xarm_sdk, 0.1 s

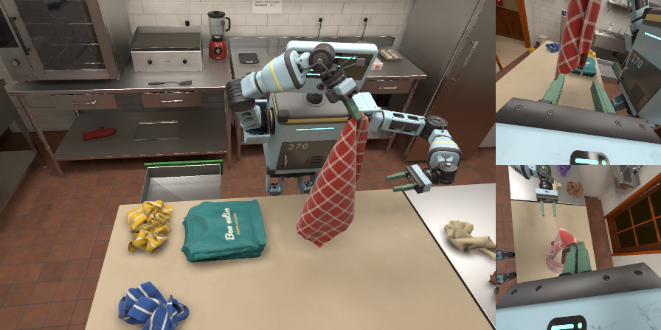R 422 3 1504, 36 57 -74, 89 3 46, 2. L 407 254 1167, -1 -98 -21, -100 1 0, 50. Base. Camera 1179 -435 2004, -74 10 -67, 11 99 3
right.set_servo_cartesian([421.7, 3.1, 1504.1, 148.0, -29.4, 109.0])
right.set_gripper_position(15)
left.set_servo_cartesian([406.8, 254.1, 1167.3, 180.0, -77.9, -90.3])
left.set_gripper_position(387)
base.move(0.0, 0.0, 0.0)

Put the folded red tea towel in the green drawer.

right.set_servo_cartesian([421.6, 3.1, 1504.4, 148.0, -29.4, 109.0])
right.set_gripper_position(0)
left.set_gripper_position(391)
base.move(-0.1, 0.2, 0.0)
